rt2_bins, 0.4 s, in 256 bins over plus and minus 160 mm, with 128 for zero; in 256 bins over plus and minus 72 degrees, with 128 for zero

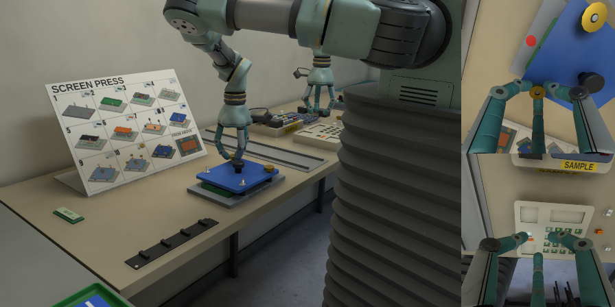R 542 -213 920, 0 1 -100, -24 -97 0, 38, tips 0 -27 147, 23 13 147, -24 14 147. L 475 206 859, 0 0 -100, -96 26 0, 22, tips 0 18 147, 17 -9 147, -17 -10 146. Base. Camera -328 826 1229, 75 -57 -34, -60 -80 0

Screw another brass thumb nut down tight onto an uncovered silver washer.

0 128 128 128 128 128 128 186 128 128 128 128 128 128 128 128 128 128 128 128 128 128 169 206 128 136 131 137 123 131 119 124 131 128 128 128
